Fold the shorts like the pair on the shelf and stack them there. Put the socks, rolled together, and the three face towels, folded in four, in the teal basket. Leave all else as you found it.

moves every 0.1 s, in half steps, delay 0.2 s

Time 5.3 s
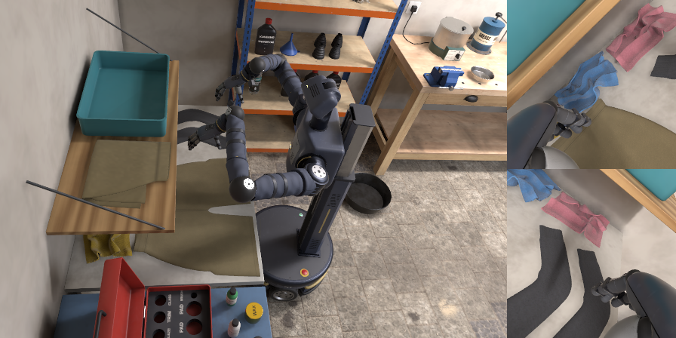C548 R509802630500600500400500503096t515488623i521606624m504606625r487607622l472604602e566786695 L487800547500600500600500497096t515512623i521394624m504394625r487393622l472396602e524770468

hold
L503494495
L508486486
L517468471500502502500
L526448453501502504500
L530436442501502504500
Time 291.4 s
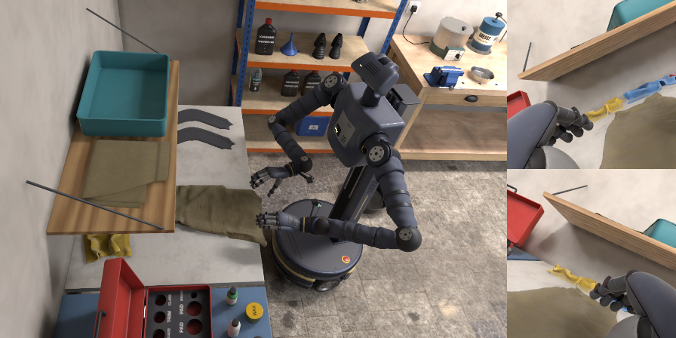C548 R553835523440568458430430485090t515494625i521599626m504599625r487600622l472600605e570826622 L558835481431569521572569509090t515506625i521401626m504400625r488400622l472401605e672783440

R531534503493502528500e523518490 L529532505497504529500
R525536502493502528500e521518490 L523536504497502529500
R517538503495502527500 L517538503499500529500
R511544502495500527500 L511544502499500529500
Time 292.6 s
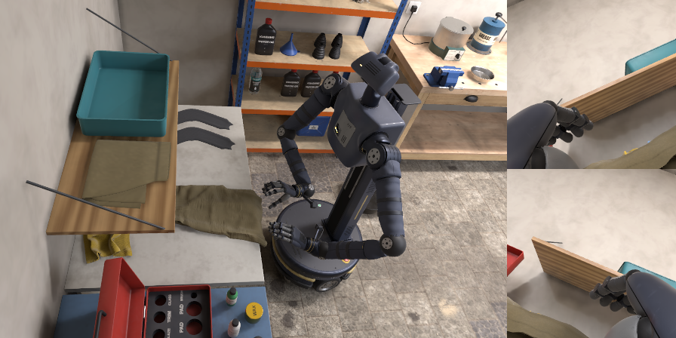C548 R561852524417532454466406495090t515494625i521599626m504599625r487600622l472600605e582835619 L566852483408532521534594504090t515506625i521401626m504400625r488400622l472401605e667804448

hold
L500498500
hold
L500498500
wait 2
R496504501 L496504503
R490508500 L489510506
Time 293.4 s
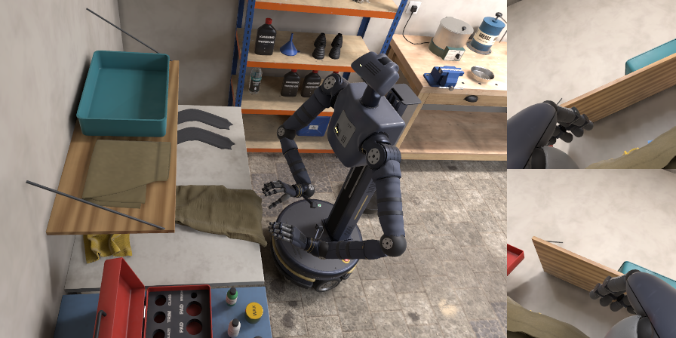C548 R561852524417533455466406494090t515494625i521599626m504599625r487600622l472600605e582835619 L566852482408533521534594504090t515506625i521401626m504400625r488400622l472401605e668804447

R478516500 L477516508
R467520500 L465520508
R459516499 L459516507498500500500
R457508498 L456508504
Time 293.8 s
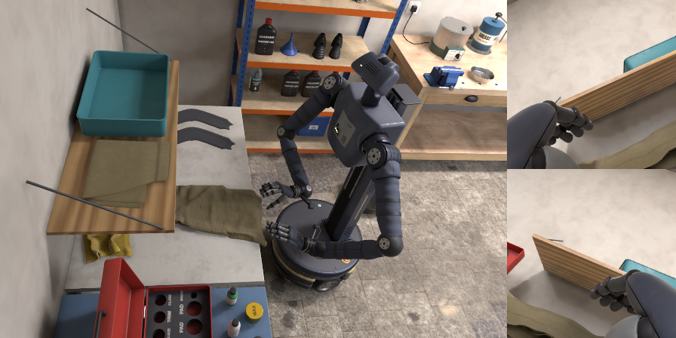C548 R557855524417532455466406494090t515494625i521599626m504599625r487600622l472600605e582835619 L562855484408533521534594504090t515506625i521401626m504400625r488400622l472401605e664808449

R451502497 L451502499
R450500495 L450500495e460508505
R461498497 L460498495e461498499
R475494498 L475494496e473492497
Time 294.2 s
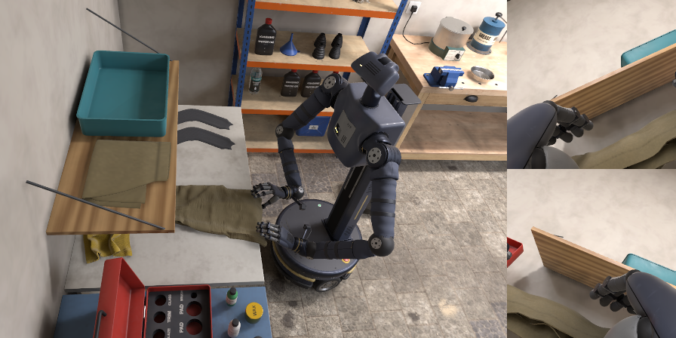C548 R547856523417532455466406494090t515494625i521599626m504599625r487600622l472600605e579833619 L552856484408532520534594504090t515506625i521401626m504400625r488400622l472401605e657812451

R492486499 L491488497
R502478500 L502480500
R508478501 L508476501
R508478501e489494504 L511478502
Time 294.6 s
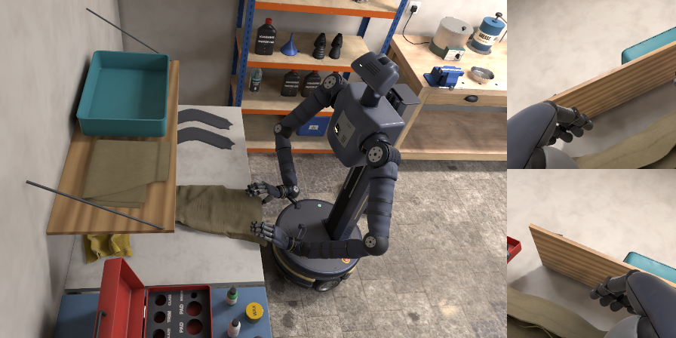C548 R544853523417533454466406494090t515494625i521599626m504599625r487600622l472600605e577832619 L549853483408533520534594504090t515506625i521401626m504400625r488400622l472401605e655810450

R511480502e490494502 L511480502
R511478502 L511478502
R513478502 L511476502
R511476502 L513476502
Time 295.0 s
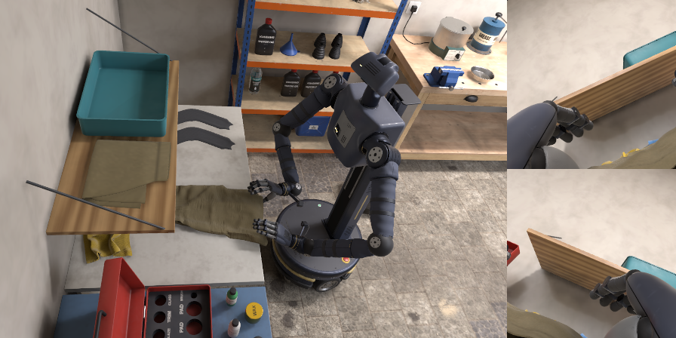C548 R546849523417533455466406494090t515494625i521599626m504599625r487600622l472600605e576830620 L551849483408533520534594504090t515506625i521401626m504400625r488400622l472401605e657806448

R508474501 L508474501
R504472499 L504472499
R502470500 L500470500
R498470500 L498470500
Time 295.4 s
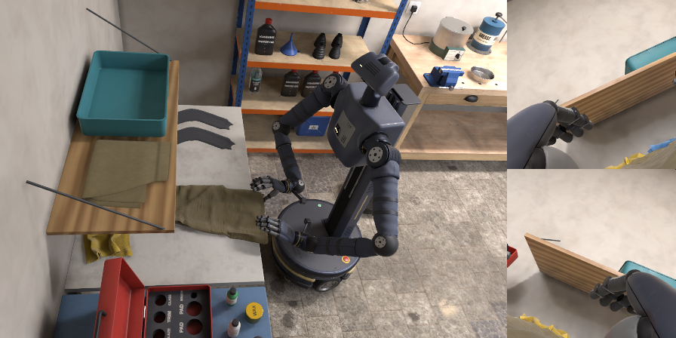C548 R548843523417533455466406494090t515494625i521599626m504599625r487600622l472600605e575830621 L552843484408533520534594504090t515506625i521401626m504400625r488400622l472401605e660803446

R494478499 L496478501
R492488499 L492488499
R486496499 L484496499
R479500498 L479498498
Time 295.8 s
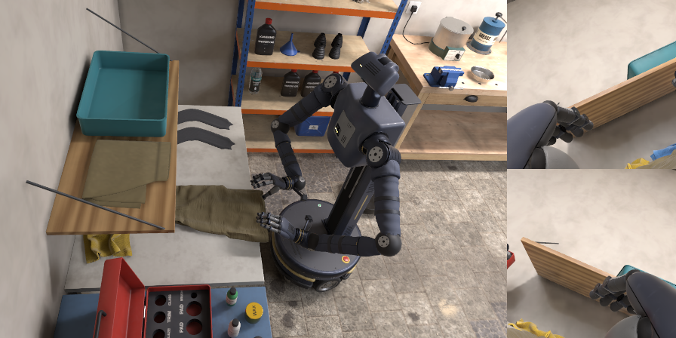C548 R547839523417533455466406494090t515494625i521599626m504599625r487600622l472600605e573829622 L551839484408533520534594504090t516506625i521401626m504400625r488400622l472401605e661801445

R480500500e489490498 L481500497
R486500501 L488500500
L494500501
hold
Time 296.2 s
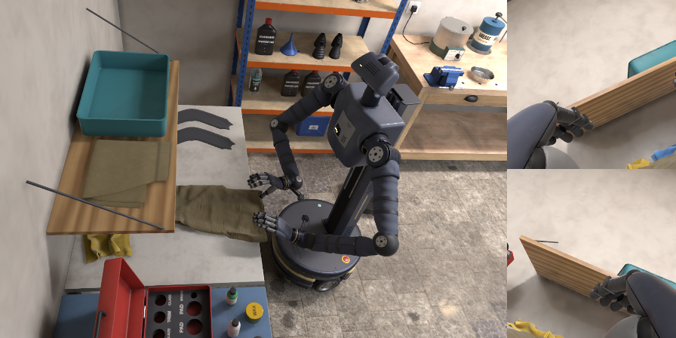C548 R543839522417533455466406494090t515494625i521599626m504599625r487600622l472600605e571827622 L548839483408533520534594504090t516506625i521401626m504400625r488400622l472401605e659802446

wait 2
R500502500t500503500i500497500m500495500r500496500 L500502500t499497500i500504500m500505500r500504500
R502504500t500504500i500496500l500499500 L500506500r500505500l500501500
R502506500t500504500i500496500m500495500r500495500 L502506500t499497500i500504500m500505501r500505500
R502506500t500504500i500496500m500495500r500495500l500501500 L502506502t500497499i500504499m500505500r500505500l499500500
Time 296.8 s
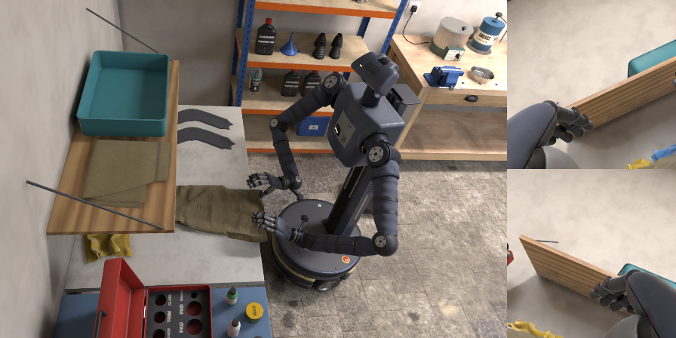C548 R543839523417533455466406494087t515496625i521597626m504597625r488598622l472600605e572827622 L547839483408533520534594504086t515505625i521403626m504403625r488402622l472401605e658802446

R500506500t500504500i500496500m500495500r500495500l500497502 L502506502i500504500m500505500r500505500l500504502
R502506500t500504500i500496500m500495500r500495500l500489504 L500506502t500497500i500505500m500505500r500505500l500512504
R502506500t500504500i500496500m500495500r500495500l500499501 L500506500t500495500i500506500m500505500r500505500l501515504
R502506500t500504500i500496500m500495500r500495500l500498501 L502506500t500494500m500505500r500505500
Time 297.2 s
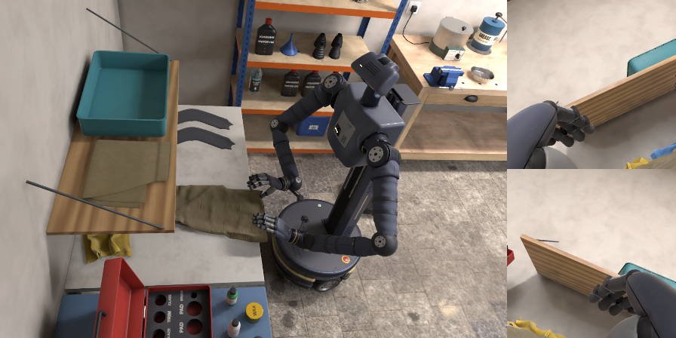C548 R543840522417533455466406495076t515501625i521592626m504591625r488592622l472598606e572828621 L548840483408533520534594504077t515501624i521408625m504409625r488409622l472403606e658803446

R500506500i500496500m500495500r500495500l500494501 L502506500i500505500m500505500r500505500l500507501
R500506500t500504500i500496500m500495500r500495500l500496502 L500506502t500495500i500506500m500505500r500505500l500505500
R500506500t500504500i500496500m500495500r500495500l500496501 L500506502t500495500m500505500r500505500l500504500
R502506502i500496500m500495500r500495500l500494500 L500506502t500495500i500505500m500505500r500505500l500504500
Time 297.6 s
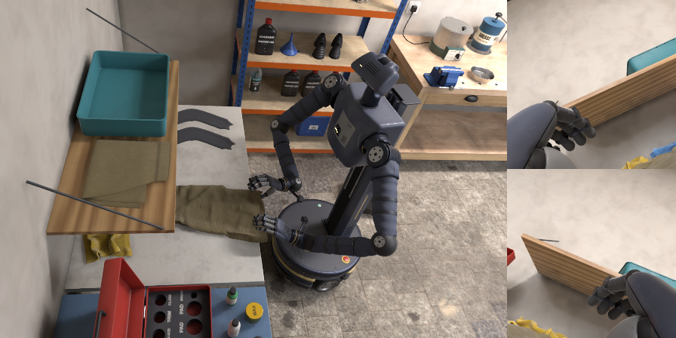C548 R543842522417533455466406495067t515505625i521587626m504585625r488586622l472590609e573828621 L548841483408533520534594504065t515495624i521415625m504415625r488415621l473418609e658804447

R502506502t500504500i500496500m500495500r500495500l501495501 L502506500t500495500i500505500m500505500r500505500l500504500
R502506500t500504500i500496500m500495500r500495500 L502506500t500495500i500505500m500505500r500505500l500504500
R502506500t500504500i500495500m500495500r500495500l500497499 L500506502t499495500i500505500m500505500r500505500l500504500
R502506500t500504500i500495500m500495500r500495500l500497500 L500504502t499495500i500505500m500505500r500505500l500504500
